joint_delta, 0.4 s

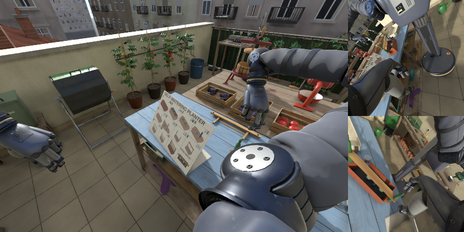R joints 51 126 -61 106 132 -108 -141, 150 -533 341, 3 -1 -100, -59 80 -2, 47, tips 15 16 125, 24 78 126, 6 77 125, -10 41 66, -22 39 59. L joints 95 18 -89 64 130 -99 -97, 517 51 318, 1 0 -100, 84 54 0, 31, tips 16 -24 125, 24 -70 126, 6 -70 125, -10 -40 66, -21 -39 59. Torso joints 764. Base. Head -46 40. Camera 101 -62 685, 53 -55 -65, -72 -69 0

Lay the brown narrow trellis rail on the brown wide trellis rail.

R501501498500499500498501t500499500i500500500m500500500r500500500l500500500 L501502500504501501502501i500500500m500500500r500500500l500500499 B602500500
